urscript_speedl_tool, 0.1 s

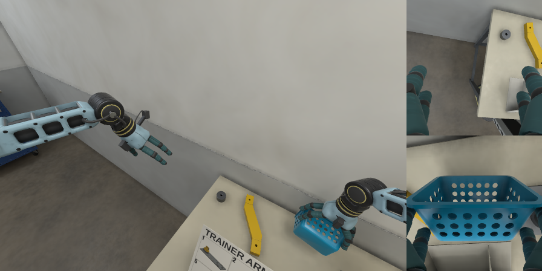R 415 615 276, -7 100 4, 75 8 -66, 112, tips 19 -76 125, 19 78 124, -19 69 129, -19 -68 129. L -182 413 435, 27 93 25, 88 -14 -45, 112, tips 19 66 131, 19 -66 131, -19 -66 131, -19 66 131. Base. Head 12 38. Camera 791, 0 61 79, 100 0 0

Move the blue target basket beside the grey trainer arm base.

speedl(in_tool([-0.080, -0.065, -0.122, 0.20, 0.23, -1.33]), a=5) # right
rq_move(0) # right
set_thumb([0.000, 0.000, 0.000]) # right
set_index([0.000, 0.000, 0.000]) # right
set_middle([0.000, 0.000, 0.000]) # right
set_ring([0.000, 0.000, 0.000]) # right
speedl(in_tool([0.000, 0.000, 0.000, 0.00, 0.00, 0.00]), a=5) # left
rq_move(0) # left
set_thumb([0.000, 0.000, 0.000]) # left
set_index([0.000, 0.000, 0.000]) # left
set_middle([0.000, 0.000, 0.000]) # left
set_ring([0.000, 0.000, 0.000]) # left
set_base([0.000, 0.000, 0.00])
set_head([0.00, 0.00])
